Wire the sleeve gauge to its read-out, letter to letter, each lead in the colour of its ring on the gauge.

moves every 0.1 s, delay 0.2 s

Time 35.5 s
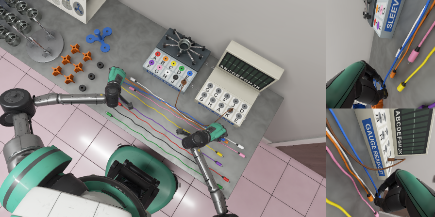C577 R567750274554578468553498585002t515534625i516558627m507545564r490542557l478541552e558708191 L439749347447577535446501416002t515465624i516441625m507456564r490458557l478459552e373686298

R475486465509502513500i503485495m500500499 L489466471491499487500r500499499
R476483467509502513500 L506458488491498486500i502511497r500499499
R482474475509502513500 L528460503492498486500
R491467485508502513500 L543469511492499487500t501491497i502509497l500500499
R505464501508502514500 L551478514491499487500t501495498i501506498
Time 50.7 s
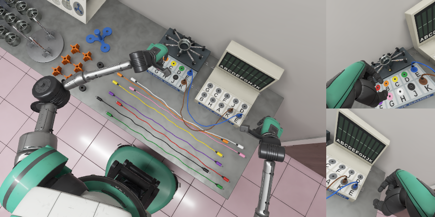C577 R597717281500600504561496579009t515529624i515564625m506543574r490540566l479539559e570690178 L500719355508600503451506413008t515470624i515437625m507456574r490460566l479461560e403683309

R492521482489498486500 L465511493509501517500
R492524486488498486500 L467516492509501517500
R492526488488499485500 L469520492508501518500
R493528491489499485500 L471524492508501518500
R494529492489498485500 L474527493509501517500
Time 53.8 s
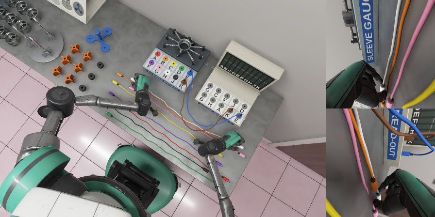C577 R592761267568562462549500587007t515531624i515563625m506543574r490540566l479539559e561705183 L466762348435561545443500418007t513469624i515437625m507456574r490460566l479461560e405696303

Rt500505500i500495500 Lt502496500i501505500
Rt501503499i501496499 Lt502496500
Rt501507497i501492497m500500498r500500498l500500498 Lt502499500i500502499
Rt502510496i502490496m500500497r500500497 Lt502493498i501508497m500500499r500500499l500499499
Rt501506498i501494498l500500497 Lt503488497i502512496m500500497r500500497l501500497
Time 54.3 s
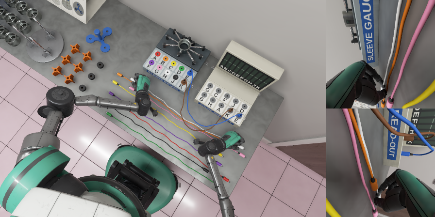C577 R592761267569562462549500587002t515534625i516560626m506543574r490540566l479539559e561705183 L466762348435561545443500418003t513466625i516441626m507456574r490460566l479461560e405696303

Rt501505499i501496499m500500497r500500497 Lt503487496i502513496
Rt500504499m500500497r500500497l500500498 Lm500500497r500500497l501500497
Rm500500497l500501498 Lm500500497r500500497l501500497
Rm500500497r500501498 Lm500500497
Lm500500497r500500497l500500498
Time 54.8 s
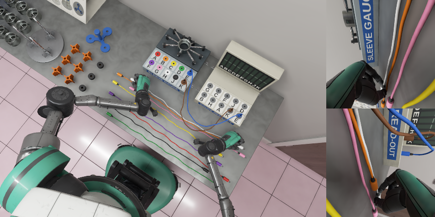C577 R592761267569562462549500587002t515535624i516560626m506544569r490540562l479540556e561705183 L466762348435561545443500418001t513465624i516442625m507456571r490460563l479461556e405696303

Rt501506498i501495498r500501499 Lm500500497r500499497l500500498
R500498500t500505499m500500499r500501499l500500499 L499499500499500500500
R496487495502499503500 L497488497498500497500m500500497r500499497l500499498e491491504
R491475488503499507500i500495499 L494476491496500493500
R482470475505499512500t501505498i500496499 L488470479494499489500t502491498i501509498m500500497r500499498
R473472464506499515500t501506498i500495498 L481472467492498486500t501493498i501508498m500499499r500498499l500499499
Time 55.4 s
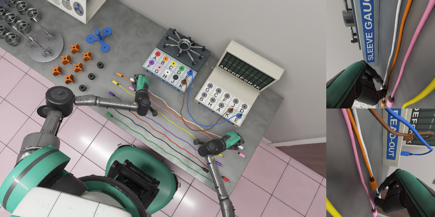C577 R591759266568563463548500587002t515534624i516559625m506544567r490542560l478541554e562704182 L465760347436563544443499418001t514465624i516442625m507456566r490459558l479461553e404695304

R467477457507499516500t501507498i501493498m500500499r500500499e512466453 L477476460491498485500t502491498
R466480456507499517500t501508498i501492498m500501498r500501498l500501499 L476479459490498485500t502490497i502510496m500499500l500499500
R468478458507500518500t501509497i501491497l500501498 L477479460490498484500t502489497i502511496m500500499l500499500
R472471464507500518500t501510497i502490497m500501498r500501498 L480475464490498484500t501487496i502512495
R481462485507499517500i502489496m500500498r499501498 L489465479491498485500i502512496r499499499
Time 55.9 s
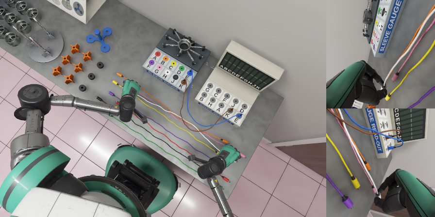C577 R577747249551582473546501589002t515535624i516560625m506544566r490542559l478541553e568689161 L457748331452581533445502417002t515466624i516442626m507455564r490458556l478459551e384688302

R492457510507499517500t501511497l501500499 L500458496491498485500e476471494
R499461533507499518500 L516460512490499484500
R501469547507499518500 L527467521490499484500
R500477553507499517500t501508498i501494498 L534475527490498484500t502491497i501508497
R500481555508499517500t501505499i500497499m500500501l500500501 L537480528490498484500t502492498i501507498
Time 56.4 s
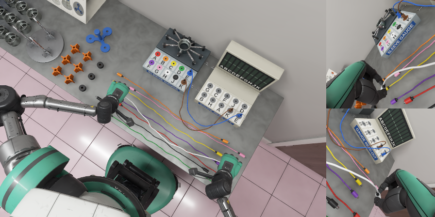C577 R568728249521597486543504590002t515535624i516559625m506545563r490543556l478542551e570673153 L457730324480597516448503415002t514466624i516442626m507455563r490457556l478458551e369675298

R499485555508499517500i500496499m500500502r500499502 L538484529491499484500t502493498i501506498m499500501r500501501l501500501
R499489555508499517500l500499502 L538488529491499484500t501492498i501507498m499500502
R499493556508499516500t501506498i501493498e498521544 L538493530491498484500t501491497i501509497m500500501
R499497557508499516500t501507498i502491498l501500500 L539497530491498483500t501490497i501510497
R499502557508499516500t501508497i502490497m500500499r500501499 L539502530491498483500t501489496i501511496m500500499r500499499l500500499e524509508
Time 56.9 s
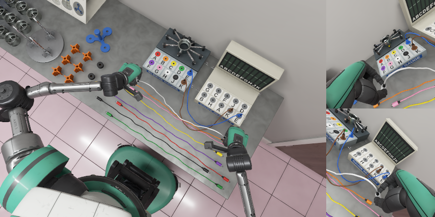C577 R566721275494600497540505592002t515535624i515560625m506545565r490542558l478541552e571686170 L475722336504600501451503413002t515466624i516442626m506455564r490458557l478458552e376676302

R500507556508499516500t501509497r500501498l500501498 L539508529491498484500t502488497i502512496
R500514554508499516500t501511496i501489496m500500498 L537516528492498484500m500500499
R500521552508500516500 L534525526492499484500t502488496
R500530544508500516500 L526532521492498483500
R501536533508500516500r500500499 L518537515491498484500
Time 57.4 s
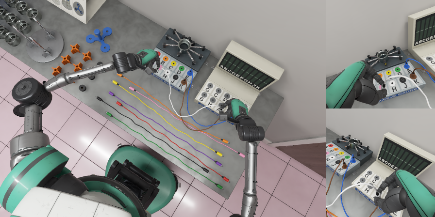C577 R564723307462592510535504594002t515535624i516559625m507545563r490543557l478542551e565696198 L498724352535592484455501411002t515465625i516442626m506455563r490457556l478458551e392684306

R502537519508500516500 L509536509491498484500
R503532508508500515500 L503530504492498485500
R503521501505500510500 L499518501495499490500
L499508500
Lt501491498i500509497
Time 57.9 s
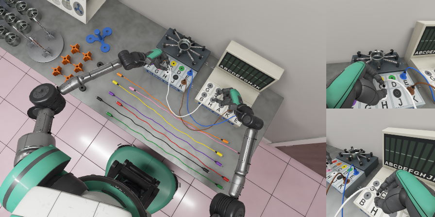C577 R563737320439577519533502594001t515535624i516559625m507545563r490543556l478542551e557701208 L506738357557578473457499410001t515465624i517442626m507455563r490457556l478458551e396692304

Rt501507498i501493498 L500501499500499500500t501494499i500506498m500500501r500500501
Rt501504499i501496499m500500501r500500501l501500501 Lm500500502r500501502l501501501
Rm500500502r500499502l501499502 Lm500501503l501501502
Rm500500503 Lr500501502
Rr500499502
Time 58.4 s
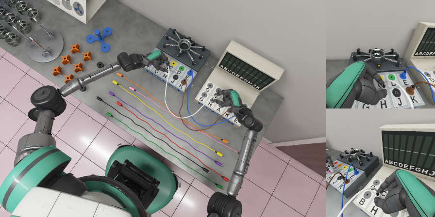C577 R563739320437575521533502594002t515535624i516559625m507545563r490543556l478542551e556702208 L506740357560575472458500409002t514466625i516442626m507455564r490457557l478459552e396694303

R500500500
R500503500501500499500 L499502499501501501500
R499505500502500499500 L499504499502501501500
R499506499 L499506499
R499506499 L500506499
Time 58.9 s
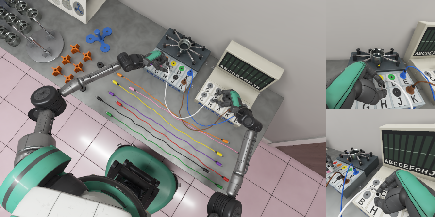C577 R564740320438575521533501594002t515534624i516559625m507545566r490541559l478541553e556703208 L505741357559576472457500410002t514466625i516442626m507456566r490458559l479459553e396694303

R500506500 L500505500
R500506500 L500505500
R501505499 L500505500500500501500
R500506499t500506498i500495498l500500501 L500505499
Rt499507498i500493498 L500504500t501492498m500500501l500500501e500498502
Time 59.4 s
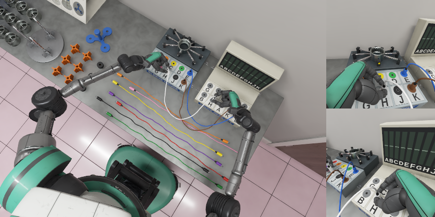C577 R563742320438575522533499594002t516534624i516559625m507545566r490541559l478541553e555704208 L505744357559576473457501410002t515466625i516442626m507456566r490458559l479459553e396695302

Rt499508498i501492498m500500499r500501499l500501499 Lt500491497i501507498
Rt499509497i501491497m500500498r500501498 Lt500490497i501508498m500499499r500500499l500500499
Rt499510497i502490496l500501498 Lt500489496i501509497m500499498r500499498l500499498
R501503499t499511497m500500498r500501498 Lt501489496i502511496m500500497
Rt499513496i502488496 Lt500488496i502512496m500500498r500499498
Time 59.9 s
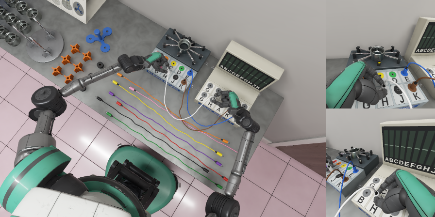C577 R563743320437575522533499594001t517535624i516559625m507545564r490542557l478542552e555704208 L505744357559576473457501410001t515465624i516442626m507455565r490458558l478459553e396694303

Rt500522492i503480492l501500500
R501504500t501525489i504476489 Lm500499499l500500499
R501505499i505475489
R500506499
R500506499t500524490l500500499
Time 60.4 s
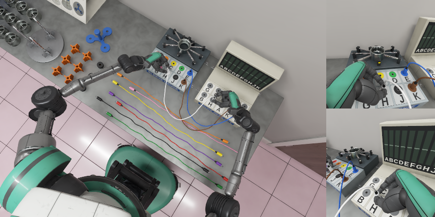C577 R563743320437575522533499594000t517537624i516558625m507545563r490543556l478542551e555704208 L505744357559576473457501410002t515466624i516442626m507455563r490457556l478459551e396694303

hold
hold
R501499499
R501493499
R500493500
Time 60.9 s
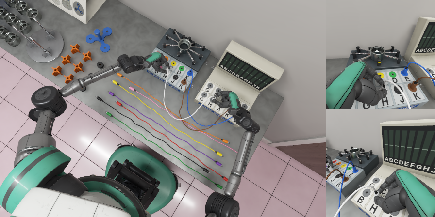C577 R563743320437575523533499594000t517537624i516558625m507545563r490543556l478542551e555704208 L505744357559576473457501410002t515466624i516442626m507455563r490457556l478459551e396694303

R500495500t500517494i504481493m500501499
Rt499509497i502488496
R500499500
Rt502511497
Ri501489496
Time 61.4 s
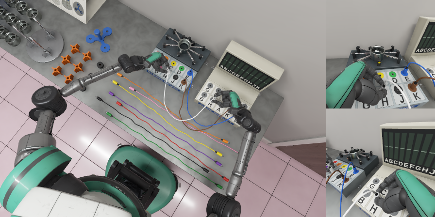C577 R563741319438575522533500594001t513535624i517558625m507546562r490543556l478542551e555704207 L505744357558576473457501410002t515465624i516442626m507455563r490457556l478459551e396694303

hold
hold
R500500501497500504500
R501500502493500508500t503510497i501491497
R502500503492500511500t503508497i501493497
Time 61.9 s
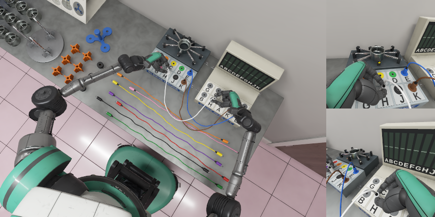C577 R563741320437575522533500594002t513535624i516558625m507546562r490543556l478542551e555704207 L505744357558576473457501410002t515465624i516442626m507455563r490457556l478459551e396694303

R502501503492501510500t503507498i501494498m500500501
R501503501495501506500t502506498m500499501l500500501
R500504500i501494498m500499502r500500501
R501506499t501505498r500499501
R501505500t501505499i501495499m500500502r500499502l501499501
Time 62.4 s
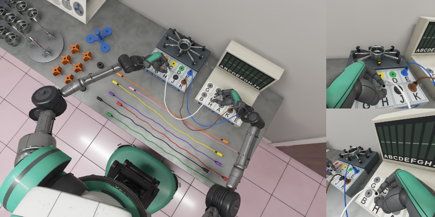C577 R563742320427567514532516593002t515535624i516559625m507545563r490543556l478542551e554700215 L505744357559576473457501410002t514465624i516442626m507455563r490457556l478459551e396694303

R500505500l501499501
R500505500m500500502l501499501
hold
Rt499506498i500494498
Rt499507498i501492498m500500499r500500499
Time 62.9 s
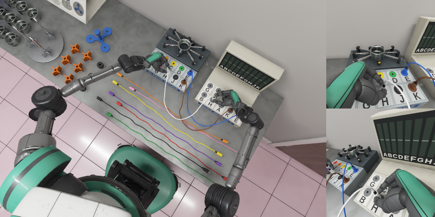C577 R564744320427567514533515593001t516535624i516559625m507545565r490542558l479541553e554700216 L505744357558576473457501410002t514465624i516442626m507455563r490457556l478459551e396694303

Rt499508497i501491497m500500498l500501499
Rt499510497i501490496r500501498
R500497499i501490496m500500498l500501499
R499493499
R499493500
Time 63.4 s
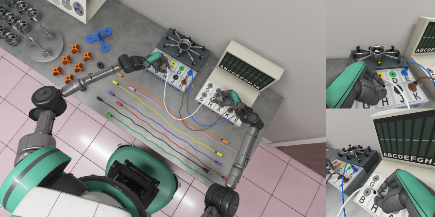C577 R564744320427567514533515593000t516536624i516558625m507545564r490543557l478541552e553700216 L505744357558576473457501410002t514465624i516442626m507455563r490457556l478459551e396694303

R500497500t502510497
hold
hold
hold
R499490499498500497500
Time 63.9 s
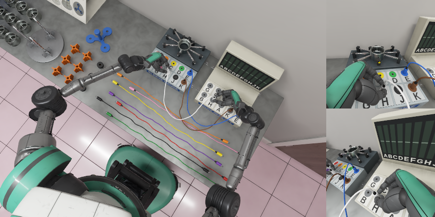C577 R564742320427567514533515593000t515536624i516558625m507545563r490543556l478542551e554700215 L505744357558576473457501410002t514465624i516442626m507455563r490457556l478459551e396694303

R499480497496500493500e511493489
R499471493495500488500
R500469489494500484500
R503468485493500482500
R506471482492500482500
